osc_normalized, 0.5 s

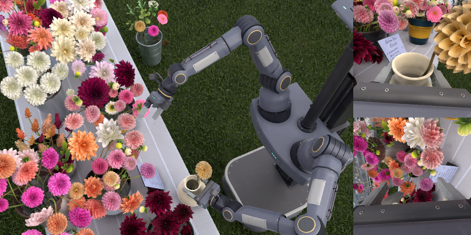R 668 -226 419, 70 19 -69, -64 -27 -72, 110. L 581 22 168, 42 -87 -25, -90 -44 0, 73. Camera 841 488 1608, -20 -48 -86, -91 41 -1

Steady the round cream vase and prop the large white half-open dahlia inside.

[0.429, -0.516, -0.024, -0.208, -0.234, 0.062, -0.99, 0.000, -0.002, -0.001, 0.000, 0.000, 0.000, -0.27]
